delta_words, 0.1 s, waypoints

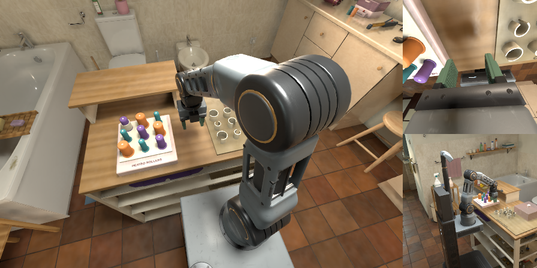R -34 504 408, -1 100 0, 97 1 24, 57. Base. Camera 620, 0 82 57, 100 0 0

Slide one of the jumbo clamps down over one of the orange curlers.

R right 30 down 7 near 3 cw 1 B500500500
